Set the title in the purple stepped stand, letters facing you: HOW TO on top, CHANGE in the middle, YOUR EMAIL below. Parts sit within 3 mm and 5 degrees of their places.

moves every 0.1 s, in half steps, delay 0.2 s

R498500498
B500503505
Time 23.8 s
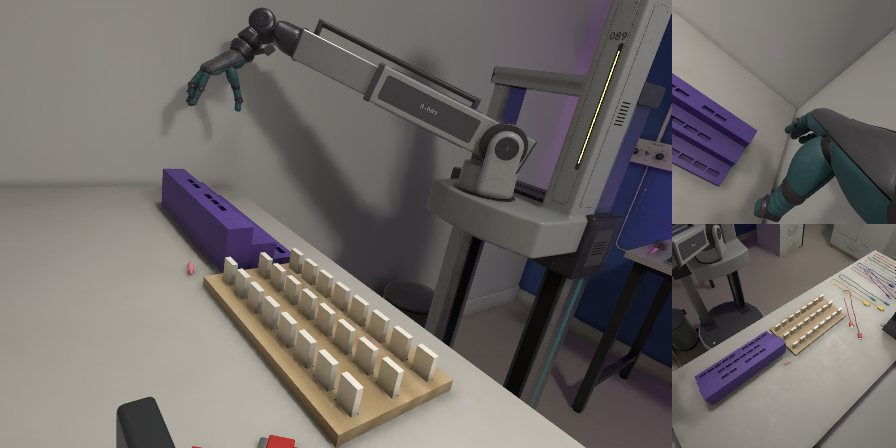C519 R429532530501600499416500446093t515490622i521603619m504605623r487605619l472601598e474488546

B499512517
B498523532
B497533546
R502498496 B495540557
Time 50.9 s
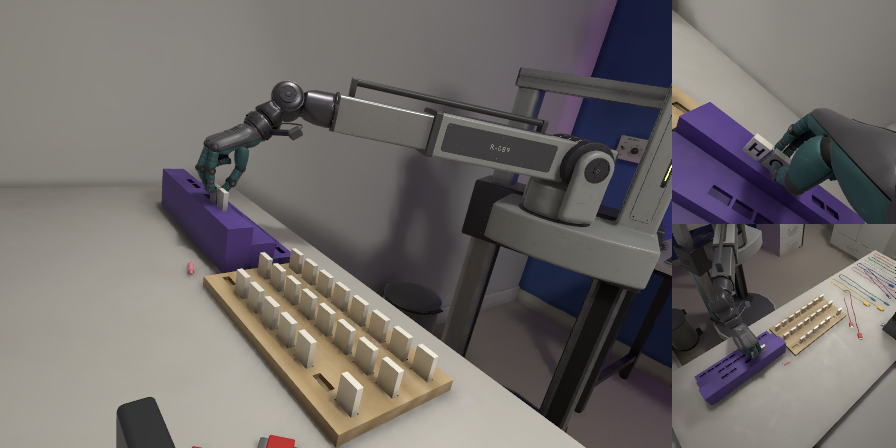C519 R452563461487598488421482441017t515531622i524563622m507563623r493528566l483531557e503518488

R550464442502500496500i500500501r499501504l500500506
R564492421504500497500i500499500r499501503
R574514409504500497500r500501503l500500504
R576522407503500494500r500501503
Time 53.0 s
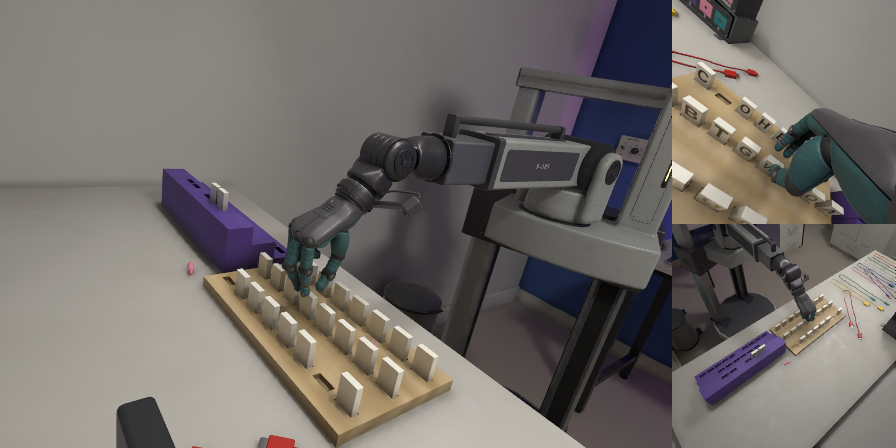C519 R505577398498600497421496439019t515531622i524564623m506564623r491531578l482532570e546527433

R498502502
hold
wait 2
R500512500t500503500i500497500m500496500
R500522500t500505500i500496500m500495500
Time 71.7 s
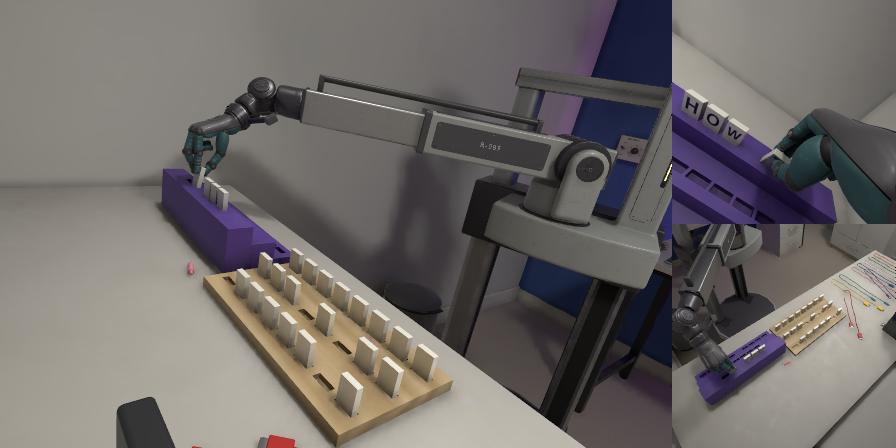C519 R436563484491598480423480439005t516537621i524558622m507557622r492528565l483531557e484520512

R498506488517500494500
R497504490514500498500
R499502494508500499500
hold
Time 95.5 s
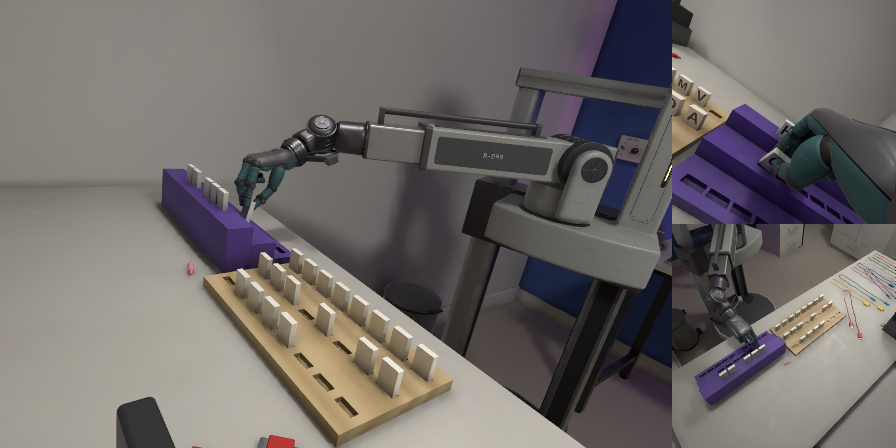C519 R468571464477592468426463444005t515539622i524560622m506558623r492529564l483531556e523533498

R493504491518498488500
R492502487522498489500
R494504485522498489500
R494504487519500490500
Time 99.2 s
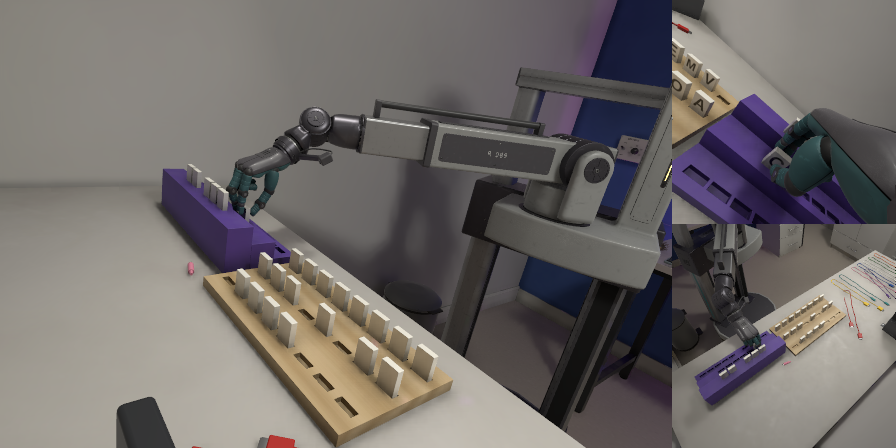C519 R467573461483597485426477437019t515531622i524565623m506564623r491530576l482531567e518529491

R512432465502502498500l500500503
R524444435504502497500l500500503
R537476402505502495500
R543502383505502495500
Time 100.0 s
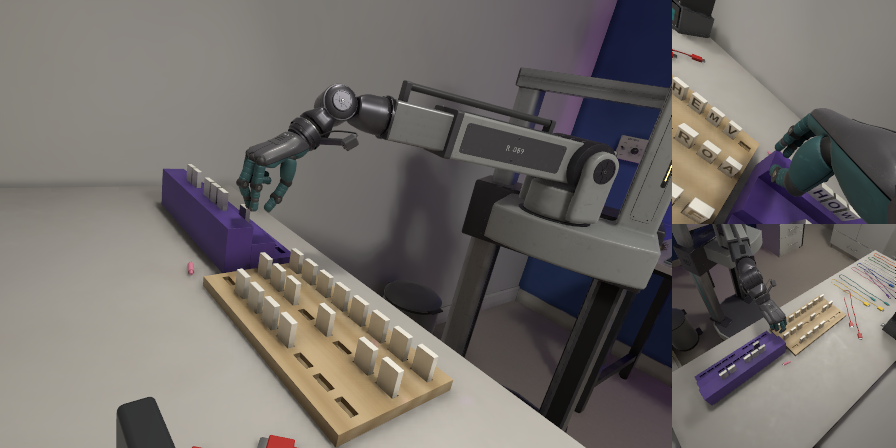C519 R479561431488599491423485438019t515531622i524565623m506564623r491531578l482532570e527517466

R545514381505502493500
R543516381503502492500
R543516381503502494500
R542524388503500494500
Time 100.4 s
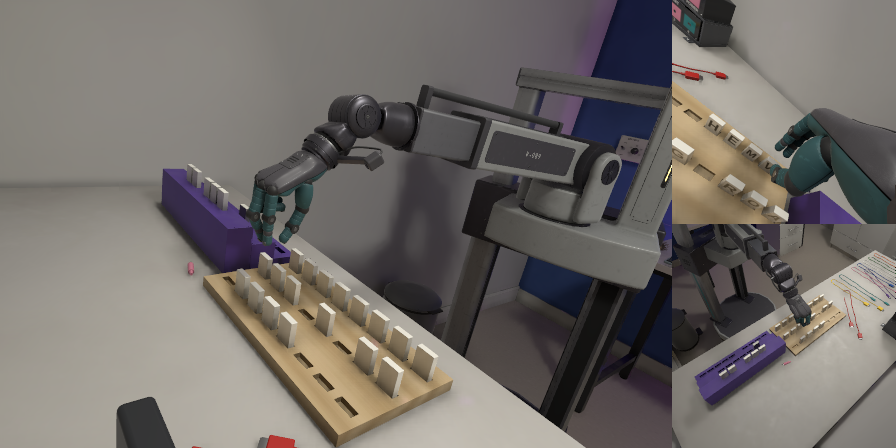C519 R489564405494600495422492438019t515531622i524565623m506564623r491531578l482532570e533517442

R536540406503500494500
R525550433
R510548467
R503536488500500500500
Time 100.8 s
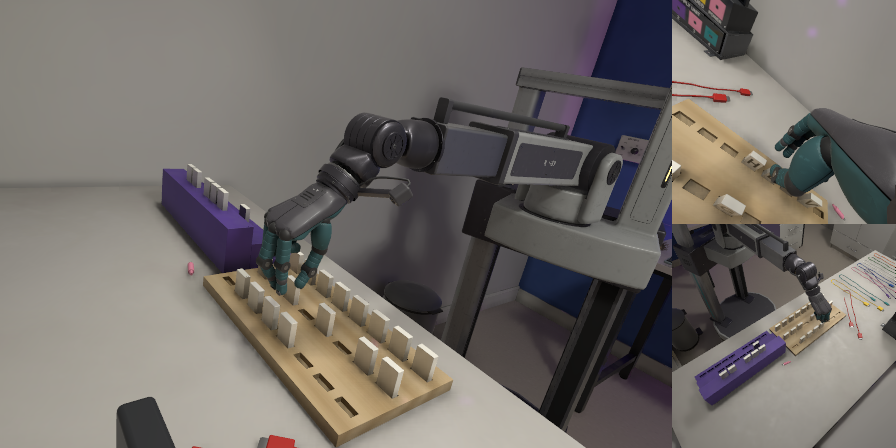C519 R498571382498600498421497439019t515531622i524565623m506564623r491531578l482532570e538521420

hold
hold
hold
hold
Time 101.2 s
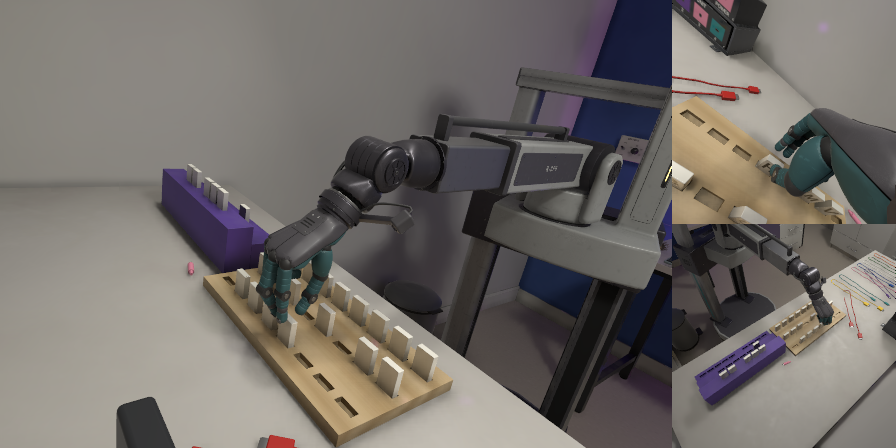C519 R499577379498600498421497439019t515531622i524565623m506564623r491531578l482532570e539527416

hold
R498500502
hold
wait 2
R498512500t500503500i500496500m500496500
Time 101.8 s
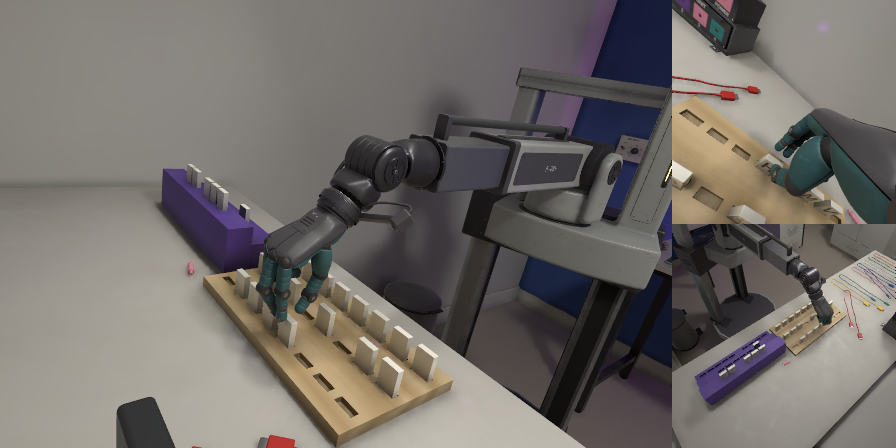C519 R499577380498600498421497439019t515531622i524565623m506564623r491531578l482532570e539527416

R498524500t500505500i500495499m500495500
R498524500i500495499m500494500
R500520500t500504500m500494500
R500512500t500504500m500494500
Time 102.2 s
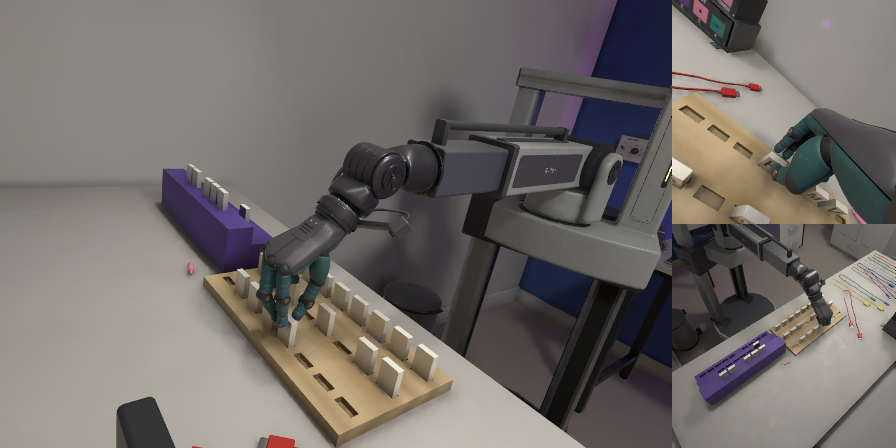C519 R499580380498600498421497439012t515534622i524561622m506560623r491531578l482532570e539529416

Rt500499500m500499500
hold
hold
hold
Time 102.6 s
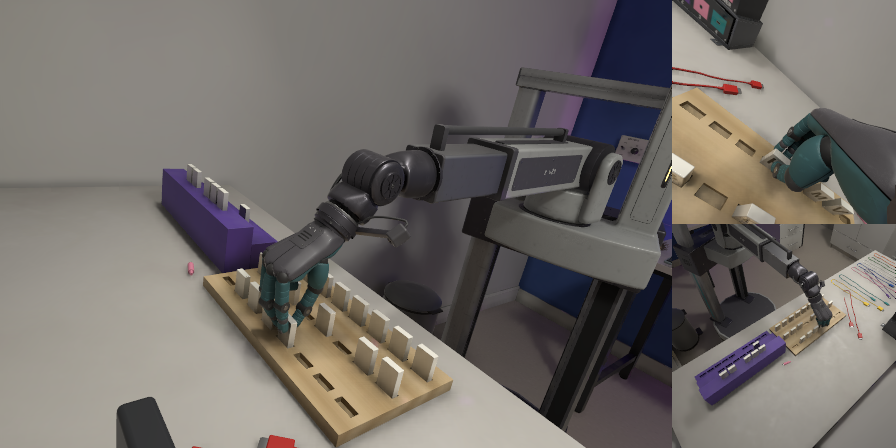C519 R499582380498600498421497439009t515535622i524559622m507558624r491531578l482532570e539531416

Rt500506498i500503500m500496498
Rt501512496i499499500m499493497r500499496l501500498
Rt502518493i499495499m499490495l502499496
R498496500m499489495r500499496
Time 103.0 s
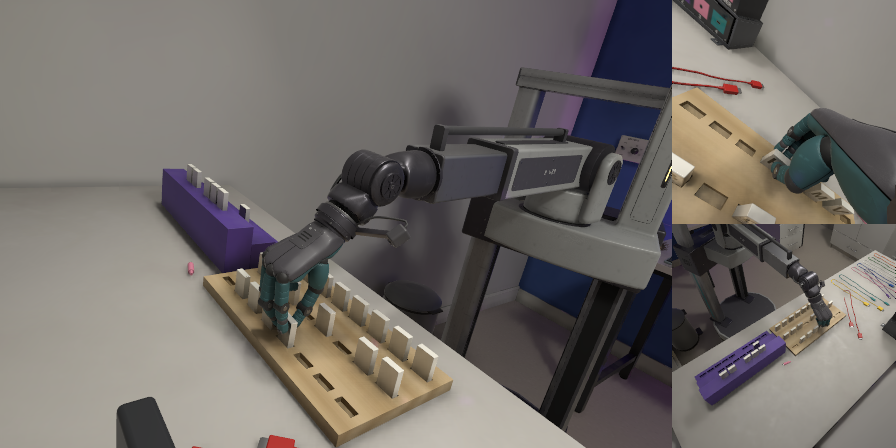C519 R499582380498600498421497439008t515536622i524560622m507557623r491531578l482532570e539531416

R498478500m499488495r500499496l502499496
R500454500r500499496l501499496
R497428508r500499496l501499496
R491408521i499495499r500499496l501499496
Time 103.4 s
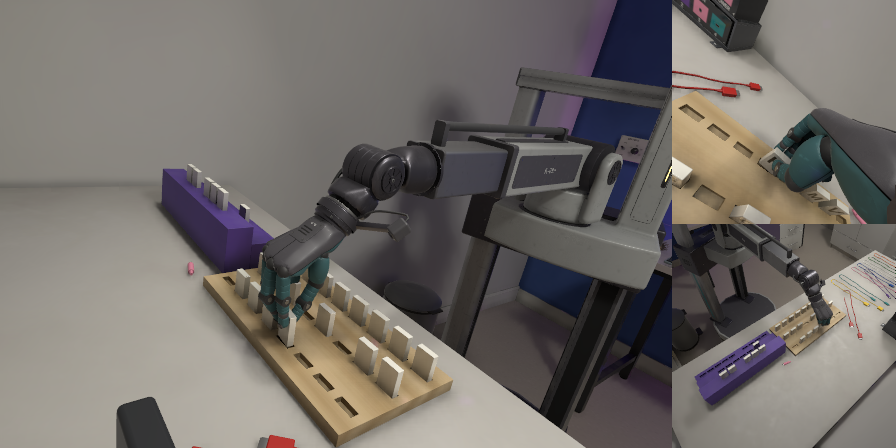C519 R499579380498600498421497439005t516538621i523559622m506556623r492530574l483531565e539529416

R477416556498498502500r500499496l501500497
R463434588494498503500i499494498r500499496
R454456609491498505500t500516494r500499496l500501498
R453474617491496507500
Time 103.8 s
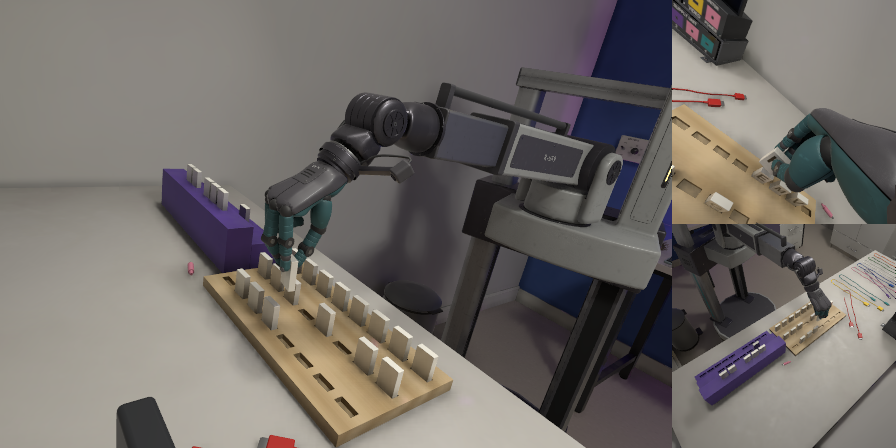C519 R495561389496600496421495438005t516537621i523560622m506556623r492529569l484530560e537515422

R453482619491496507500m500490495r500500496l500501499
R451482619489496507500
R451482619489496509500
R451484619489496509500
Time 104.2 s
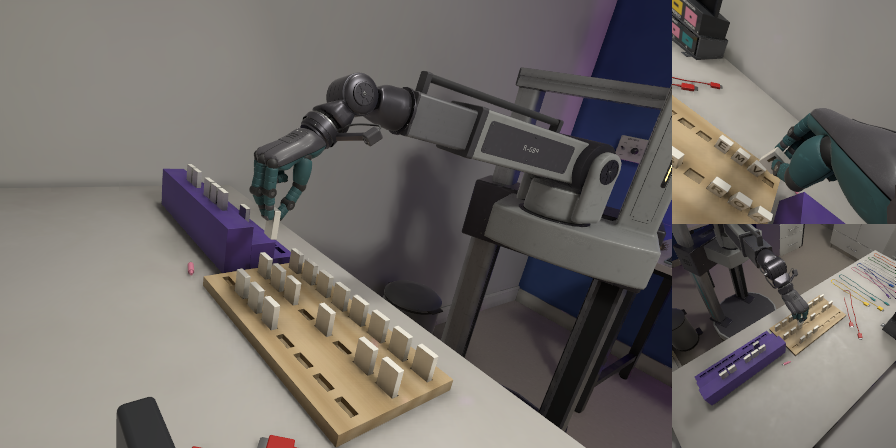C519 R483554418491599487424485437005t516538621i523560622m507556623r492528566l483531557e529511454

R451484619489496509500
R451482619491496509500
R451482617491498507500
R453486615491498505500
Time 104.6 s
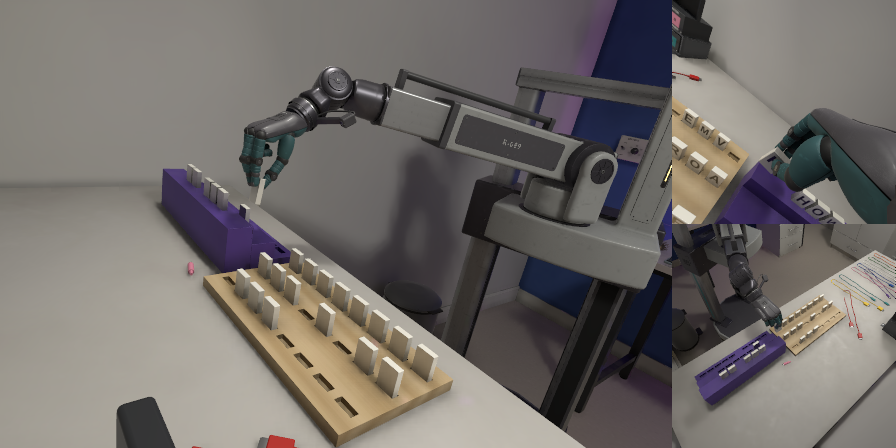C519 R474550441486597479427475436005t516538621i523559622m507556623r492528566l483531557e524511473

R454506609493498505500t499515494r500501498l501500500
R460532594493498505500
R477566554
R492592515
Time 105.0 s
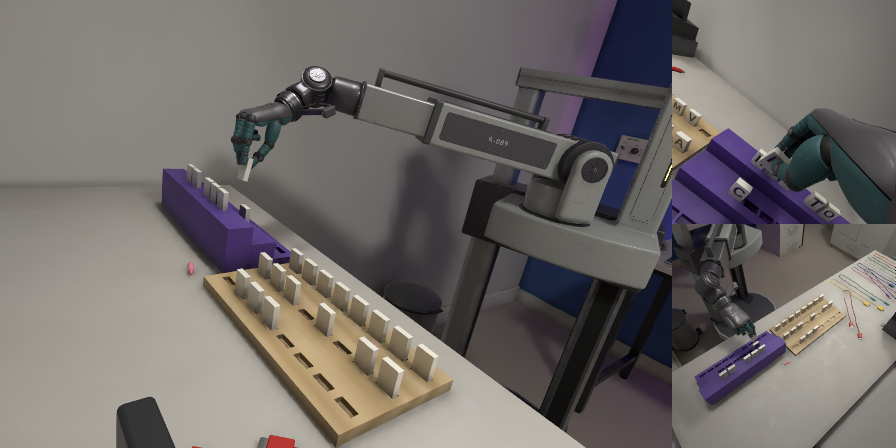C519 R463550466482594472430467437005t516538621i523559622m507556623r492528565l483531557e515512498

R501582496502500500500
R501554494
R501526496
R500508498
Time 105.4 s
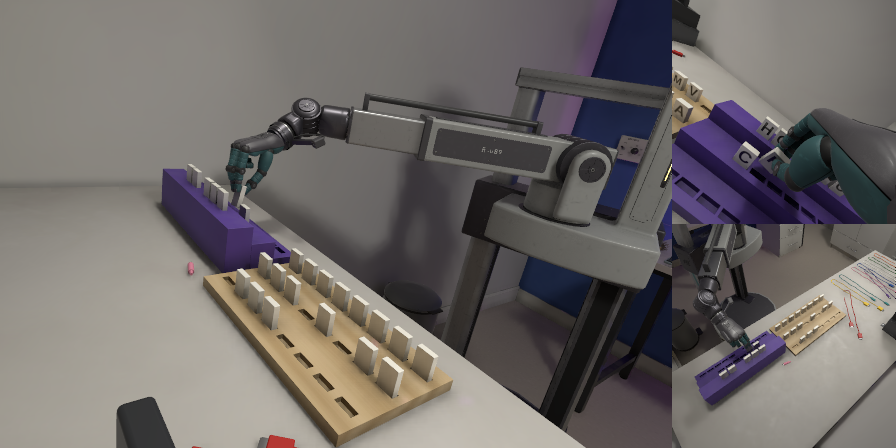C519 R462567471481594470430466437005t516538621i523559622m507556623r492529565l484531556e513527504

hold
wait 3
R501500496
R501500494
hold
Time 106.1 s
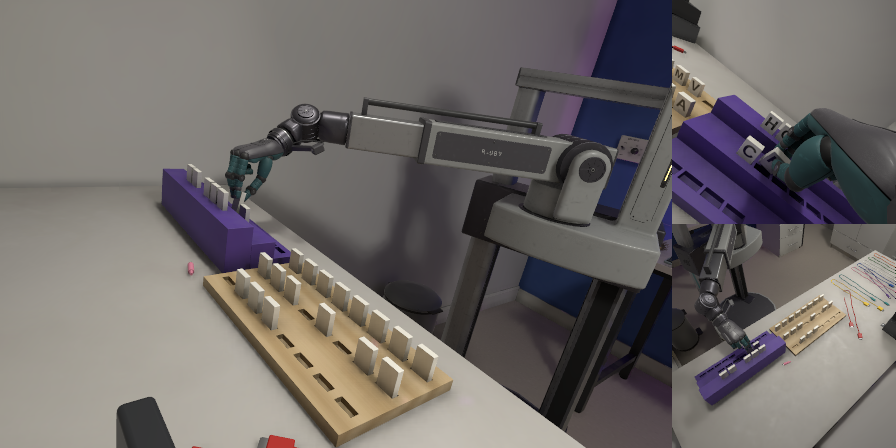C519 R462569471481594471430466437005t516538621i523559622m507556623r492529565l484531556e513530504

hold
hold
R500502498500500502500
R504506501501498506500t498515494i500495499m498489494r499500498
R504508501503498506500
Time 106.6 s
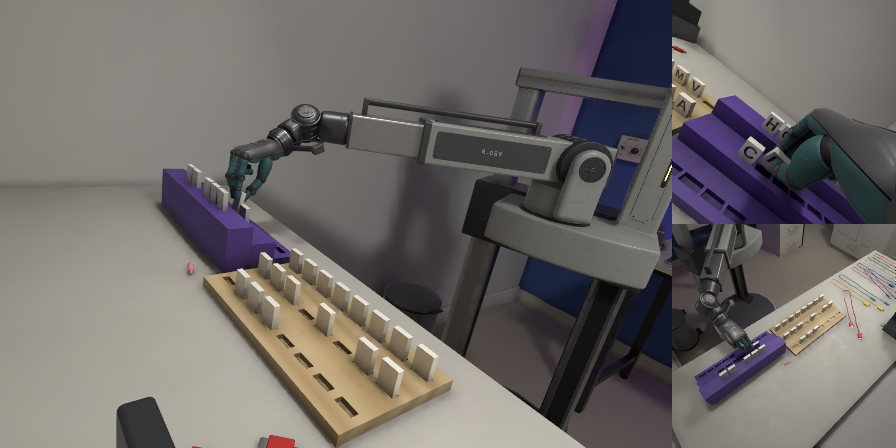C519 R462569470481594471430466437005t516538621i523559622m507556623r492529565l484531556e513530504

R504506501
R504506501
R502504502
R500504502502498498500
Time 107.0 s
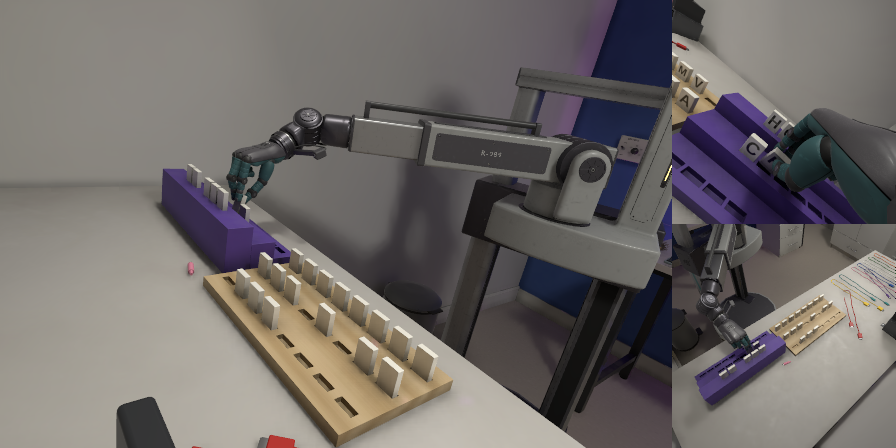C519 R463570471478593472432465436005t515538621i524559622m506556623r492529565l483531556e515532504

R496504499505498495500
R494502497509498489500
R493502491518498488500
R492504487522498489500
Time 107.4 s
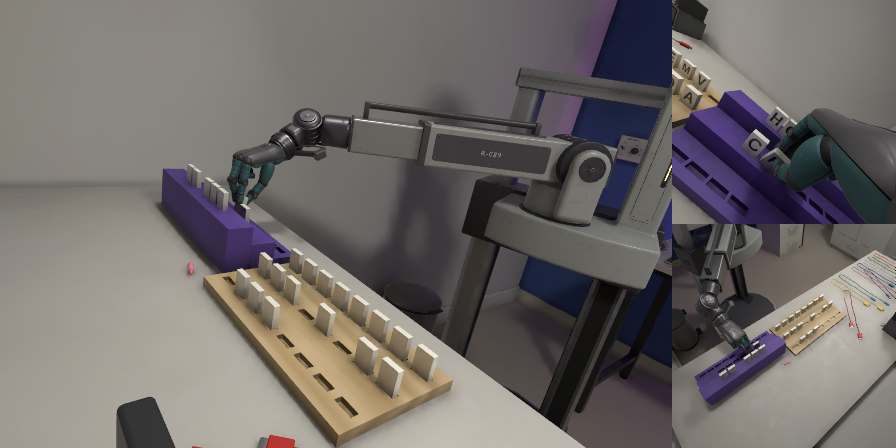C519 R463571471480594473432467435005t515538621i524559622m506556623r492529565l483531556e514531504

R494506487522500489500
R494504487519500490500
R495504489517498494500
R497506492514500498500
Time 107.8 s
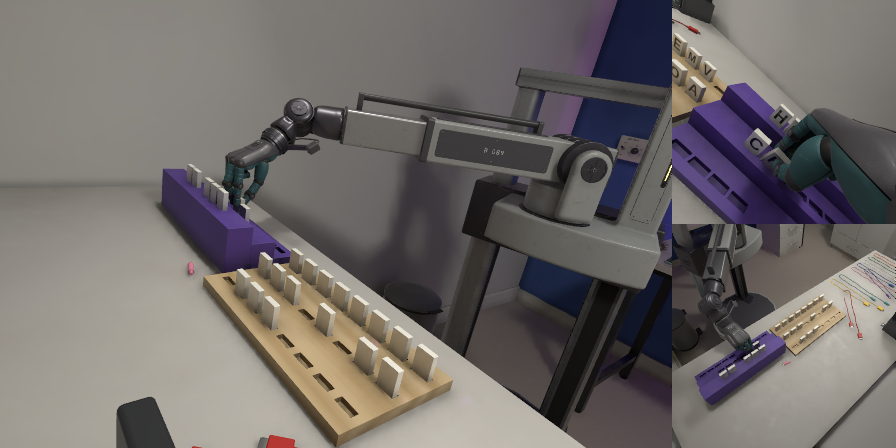C519 R462572470489598487430483430005t515538621i524559622m506556623r492529565l483531556e508527498

R499504494508500499500
hold
hold
hold
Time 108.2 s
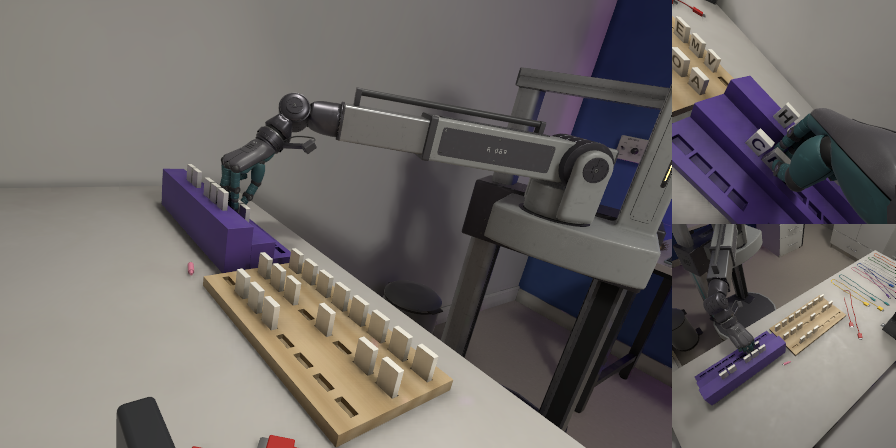C519 R461573469492600496430492429005t515538621i524559622m506556623r492529565l483531556e506525494

hold
R500502498
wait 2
R500504500491500509500t499508497i499497499m500494497r500500499l500500501
R502504502484500516500t500501500i500499500m500499500r500500499l500500501
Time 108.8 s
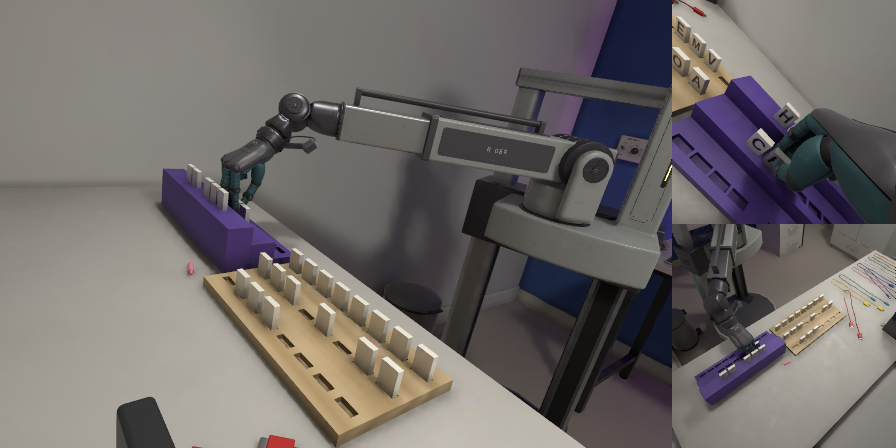C519 R461573469492600496430492429005t515538621i524559622m506556623r492529565l483531556e506525494

R504504502488500513500t500499500i500501500m500501500r499500500l501500500
Rr499500500l501500500
R498502498t500499500i500501500r500500499
Rt500499500i500502500m500501500r500500499
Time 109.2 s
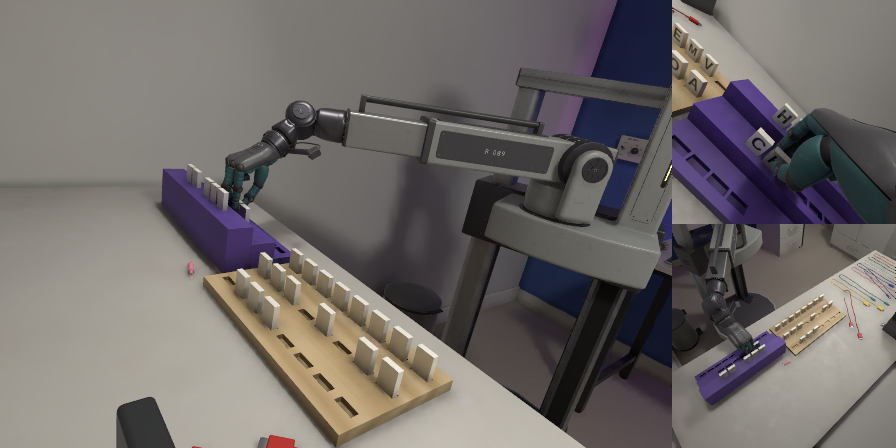C519 R461574469484598488431481430009t515536622i524561623m506558623r491528565l483531556e510528497

Rt500496500i500504500m500504500
Rt500496500
R500494498t500496500m500504500r500500503l500500502
R500474498m500503500r500501506l500500505
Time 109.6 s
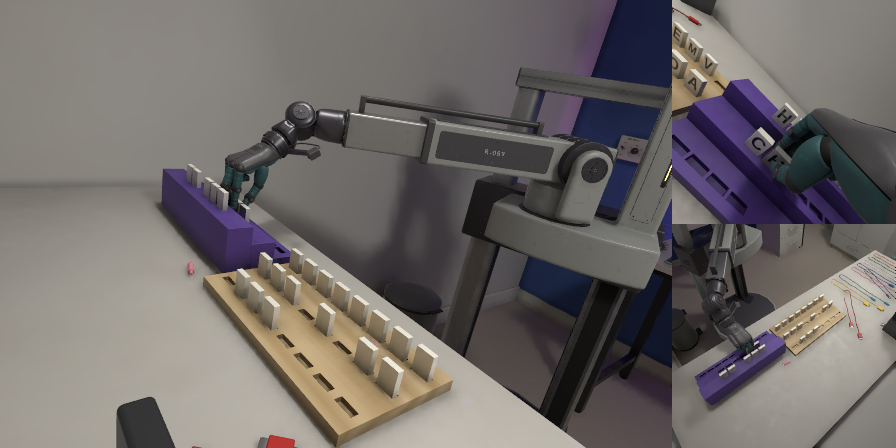C519 R461574469484598488432481430014t515534622i524564623m506561623r492528565l483531556e510528497

R503454492l499501510
R511438473500502498500i500499500l499500506
R524438451503504494500r500501503l500500506
R538466426505506493500r500501503l500500505
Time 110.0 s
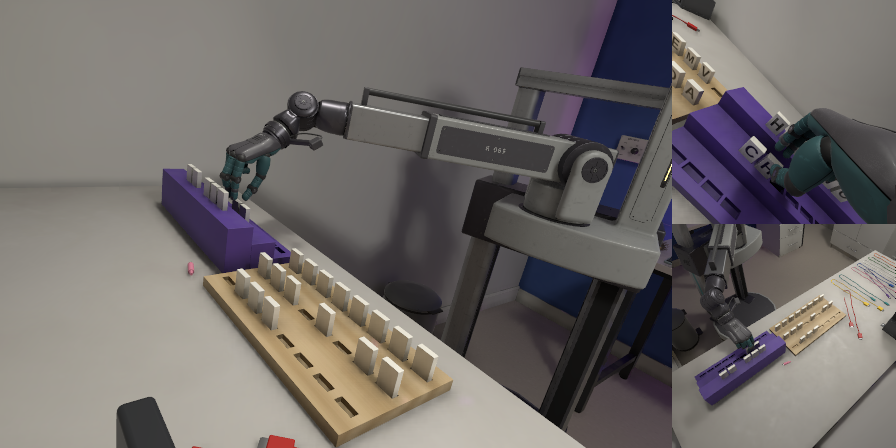C519 R462567468484598488431481430019t515531622i524565623m506564623r492529571l482531563e511524497

R546494409505508491500r500501503
R549508403505510491500r499501503
R549514403505510493500r499501503l500501502
R549518403503508492500
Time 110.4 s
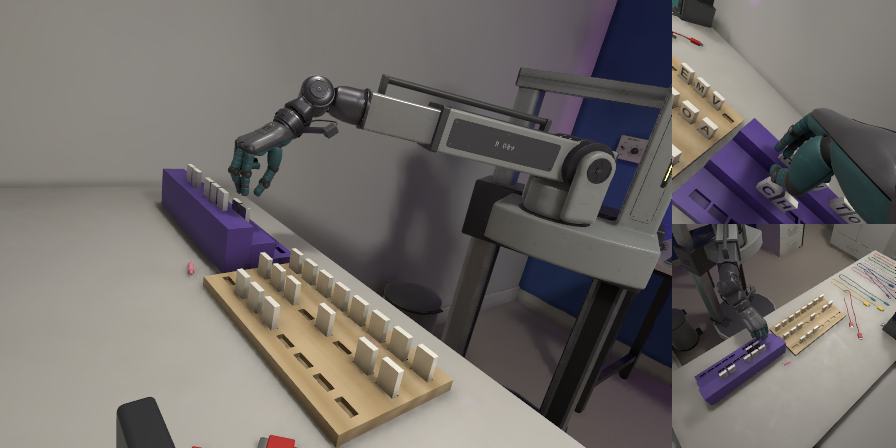C519 R471561451490599493427488433018t515531622i524564623m506564623r492530575l482531568e517515482

R546528409503506490500l501501502
R536548424505506493500
R525562445503506494500l500501501
R514558471l500501501
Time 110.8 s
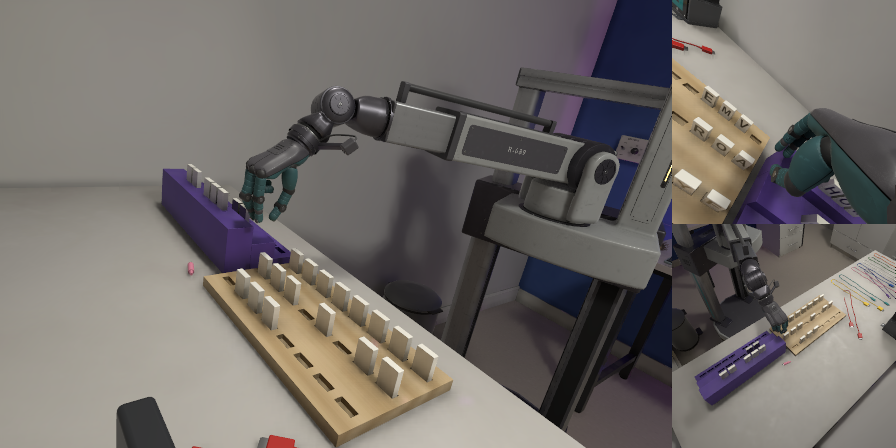C519 R481566431496600497422495438018t515531622i524564623m506564623r491531578l482532570e525517463

R503544492
R500522500
hold
hold
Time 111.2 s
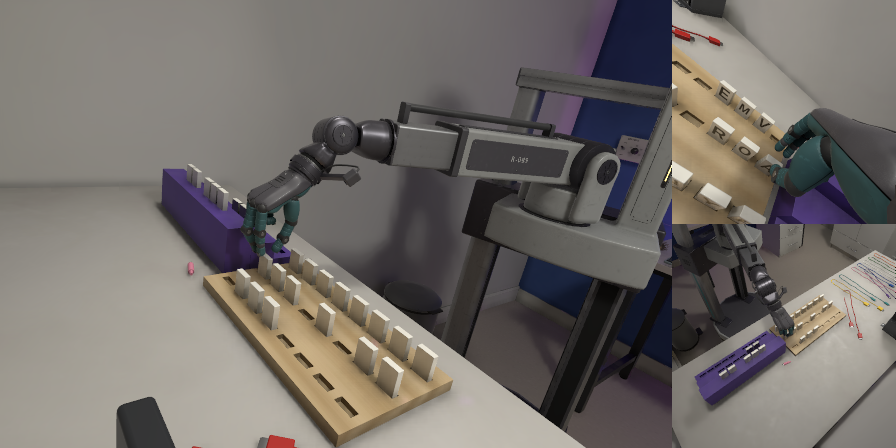C519 R484577426498600497421497439018t515531622i524564623m506564623r491532578l482532570e528527456

hold
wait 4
R498510500t500502500m500496499
R498522500t500504500i500497500m500494499
R498524498t500504500m500494500
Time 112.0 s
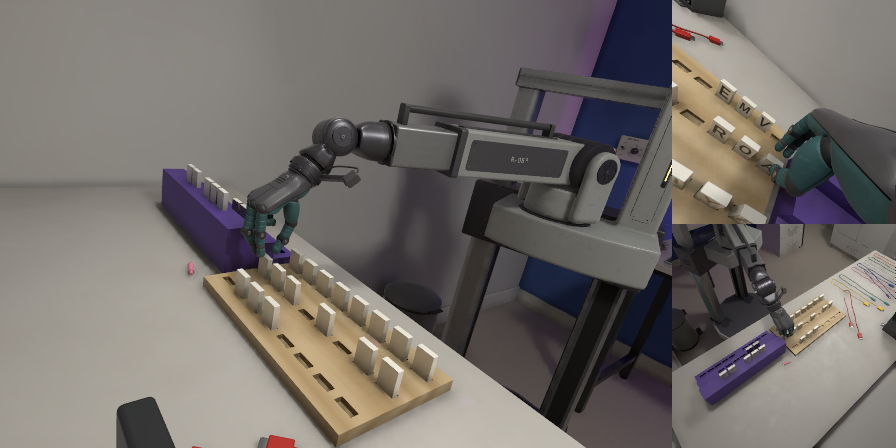C519 R484577426498600497421496439018t515531622i524564623m506564623r491532578l482532570e528527456

R498520498t500504500i500496499m500496500
R500512498t500504500i500496499m500495500
Rt500501501m500495500
Rt500498500i500500501m500500499
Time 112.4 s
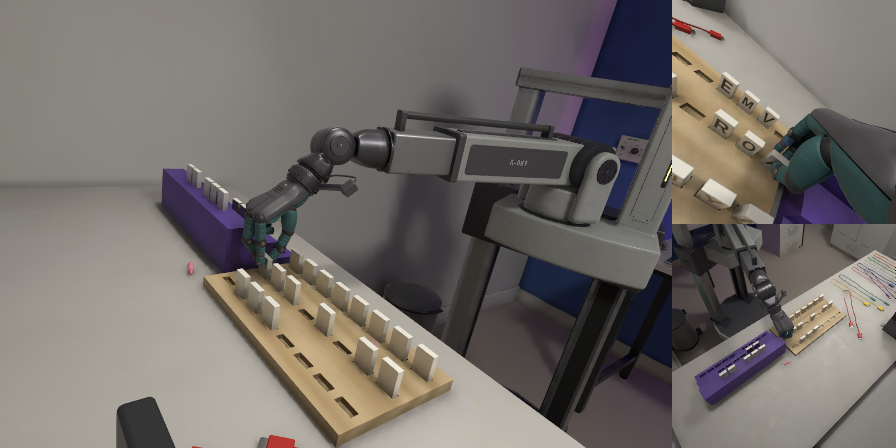C519 R484581426497600497421496439010t515535622i524561623m506558623r491532578l482532570e528531456

Rm500501499
hold
R498504500i500497499
Ri500496499
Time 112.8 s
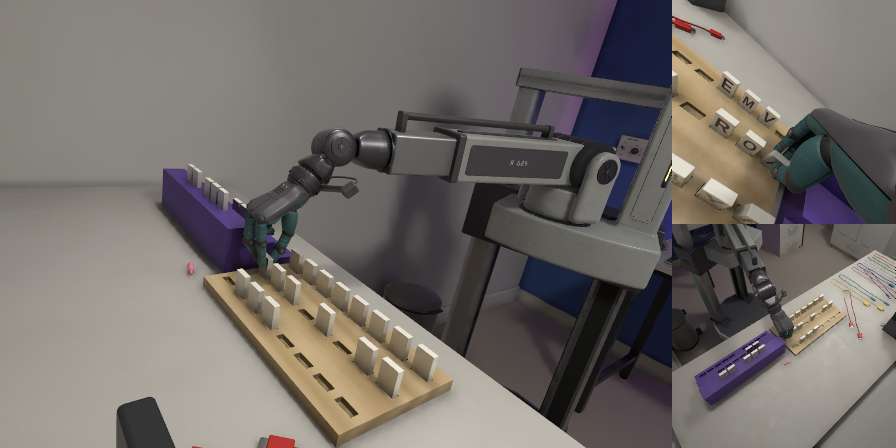C519 R484582426497600498421496439010t515534622i524560622m506557623r491532578l482532570e528531456

Ri500498499
Ri500502500
hold
Ri500502501
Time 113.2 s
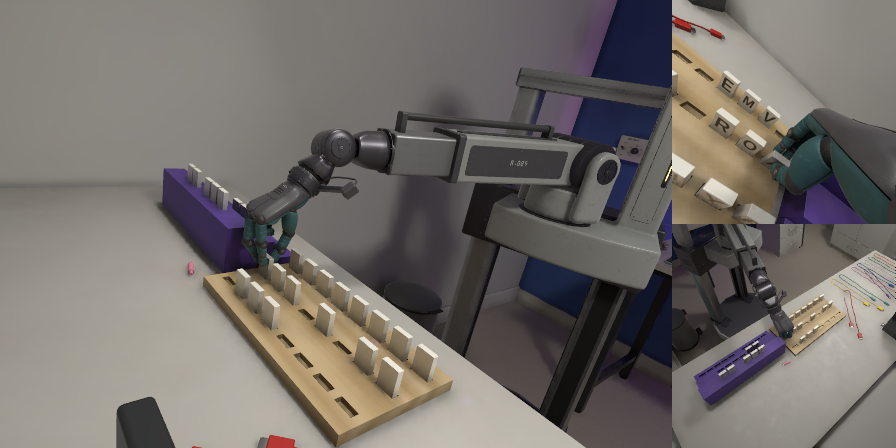C519 R484582426497600498421496439009t515533622i524557622m506558623r491532578l482532570e528531456

Ri500502501
Ri500501500
Ri500498500
hold
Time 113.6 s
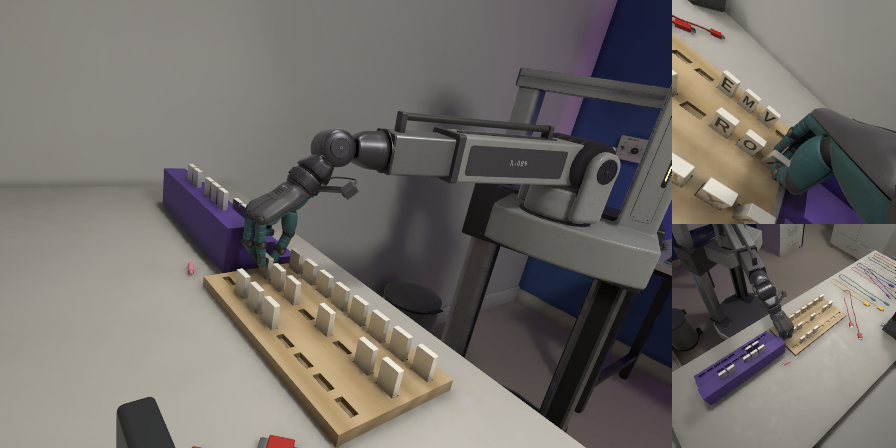C519 R484582426497600498421496439011t515533622i524560622m506558623r491532578l482532570e528531456

Ri500499500
Ri500498500
Ri500496499
Ri500495499
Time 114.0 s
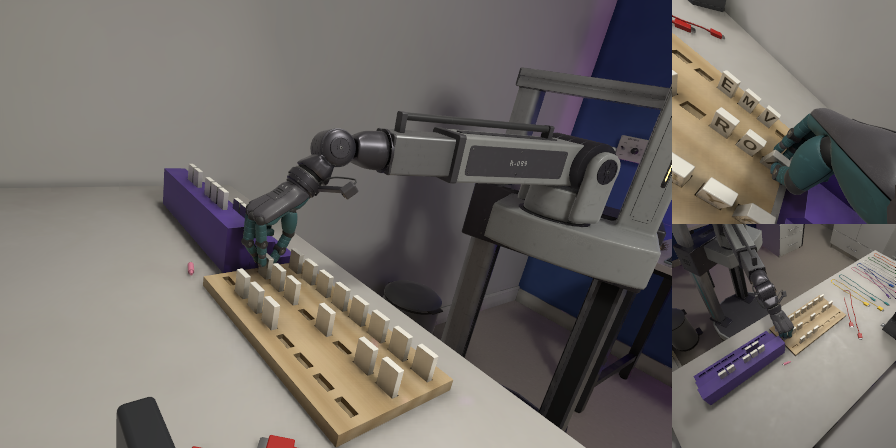C519 R484582426497600497421496439010t515533622i524558622m506558623r491532578l482532570e528531456

Ri500495499
Rt500506499i499499500m500498500
Rt501513496i499497499m500495498r500499496l501500498
Rt502515495i499496499m500494498l502499496
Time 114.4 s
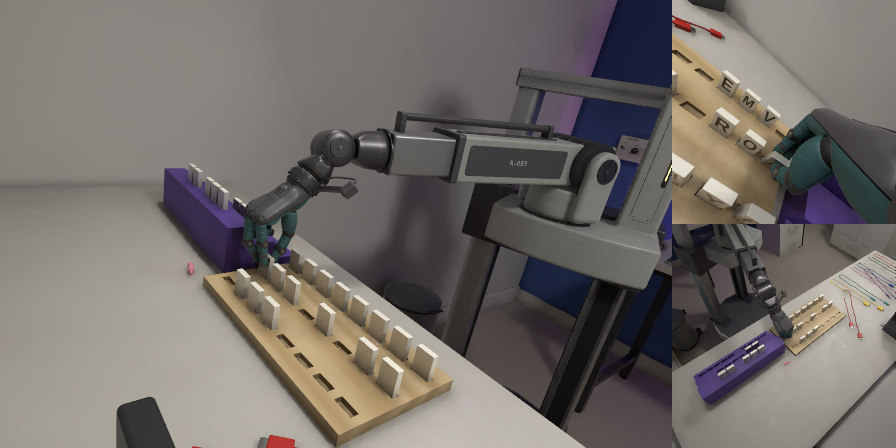C519 R484582426497600497421496439009t515532622i524555621m506558623r491532578l482532570e528531456

Rt502512495i499494498r501499496
Rt501512496i498493498m499494497r500499496l502499496
Rm499493497r500499496l501499496
R500496498r500499496l501499496
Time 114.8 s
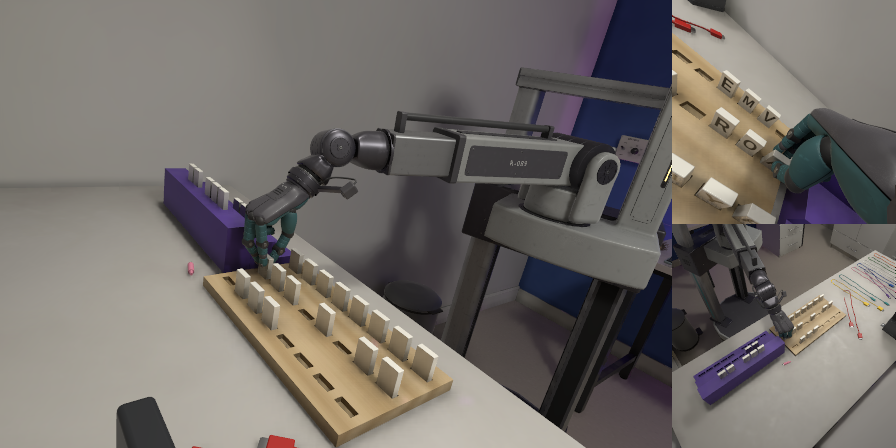C519 R484582426498600497421496439006t515536621i524556622m507557623r491531575l483531567e528531456

R500480498m500494497r500499496l501500496
R500456500t502513495r500499496l501500497
R500428500r500499496l500500497
R498406504m499495498r500499496l500500498
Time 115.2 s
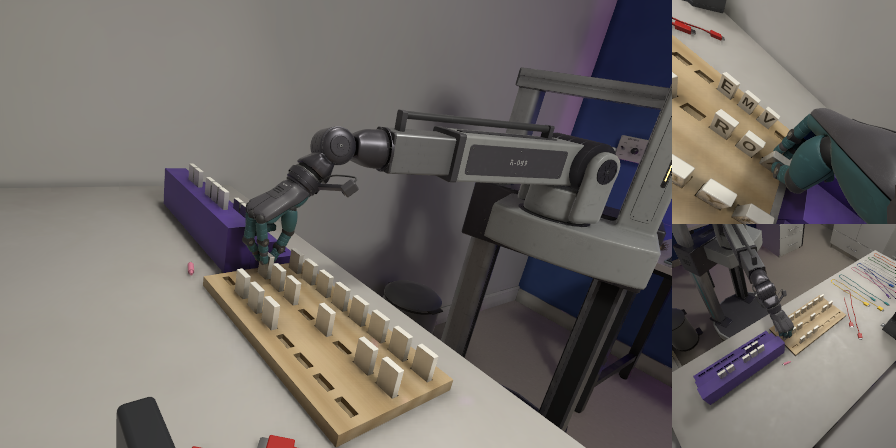C519 R484580426498600497421496439006t515535622i523555621m506556622r492529571l484530561e528530456

R487398523496500503500t502514495r500500496l500500498
R474404547491502505500t502516494i499493498m499493497r500500496
R460430578487502506500t503517493i499492497m500492496l500501499
R447456600485504508500t503518493r500500497
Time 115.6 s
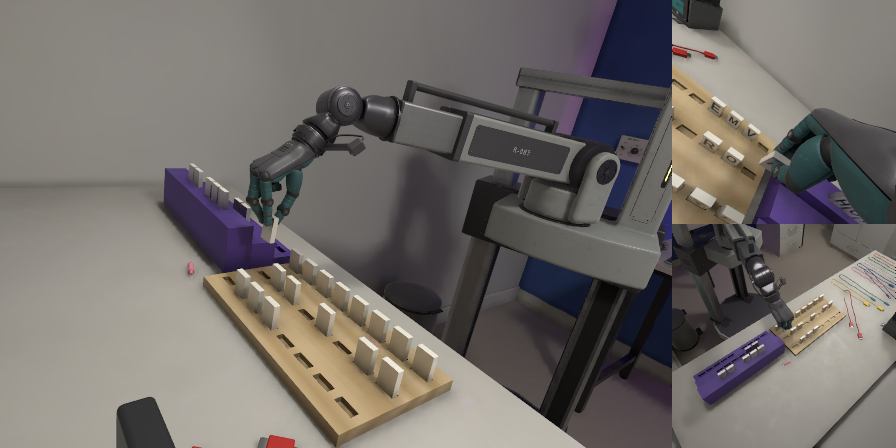C519 R483561428496600496421495439006t515535622i523555621m506556623r492528567l483530558e527514458

R442472610483504510500
R441476612483504510500m499492496
R441478612483504510500
R442486610485504510500
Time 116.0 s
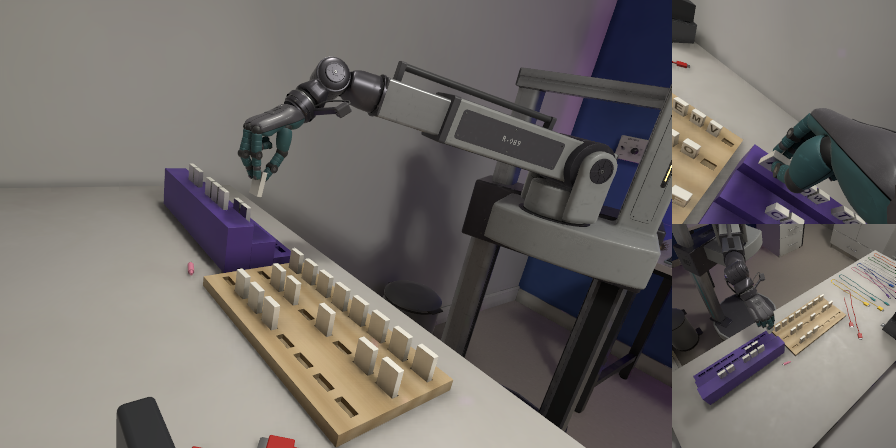C519 R472549448490598485420483443005t515536622i524555621m507556622r492528564l483531556e521507479

R447516598487504508500
R458552577489504505500
R477582541496502503500
R493594511
